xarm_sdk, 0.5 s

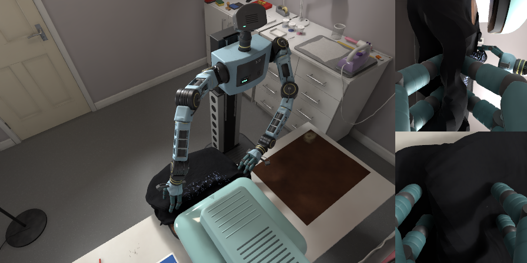R 397 -704 850, 8 -39 -92, -99 9 -12, 67, tips 18 -46 135, 19 37 136, -19 46 135, -19 -37 137. L 447 -302 837, 22 -96 -19, 4 -19 98, 0, tips 18 0 128, 19 -16 129, -19 -18 130, -19 0 128. Camera 995 -824 1991, -59 31 -74, 53 85 -7
right.set_servo_cartesian([397.0, -704.1, 850.1, -172.5, -22.1, -97.8])
right.set_gripper_position(509)
right.move_thumb(18.3, -45.9, 135.2)
right.move_index(18.6, 37.2, 136.3)
right.move_middle(-18.6, 46.2, 135.3)
right.move_ring(-18.6, -37.3, 136.6)
left.set_servo_cartesian([446.7, -301.8, 836.9, 101.0, 0.1, 12.8])
left.set_gripper_position(4)
left.move_thumb(18.3, 0.2, 127.8)
left.move_index(18.6, -16.5, 129.1)
left.move_middle(-18.6, -17.7, 130.0)
left.move_ring(-18.6, -0.1, 128.1)

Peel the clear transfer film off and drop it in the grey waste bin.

right.set_servo_cartesian([391.3, -706.3, 845.3, -170.8, -21.9, -98.5])
right.set_gripper_position(708)
right.move_thumb(18.3, -53.0, 131.7)
right.move_index(18.6, 54.0, 131.2)
right.move_middle(-18.6, 53.4, 131.3)
right.move_ring(-18.6, -54.0, 131.4)
left.set_servo_cartesian([447.9, -302.4, 835.7, 101.1, 0.1, 12.9])
left.set_gripper_position(0)
left.move_thumb(18.3, -15.2, 118.5)
left.move_index(18.6, 11.6, 114.1)
left.move_middle(-18.6, 11.6, 114.5)
left.move_ring(-18.6, -25.4, 109.8)
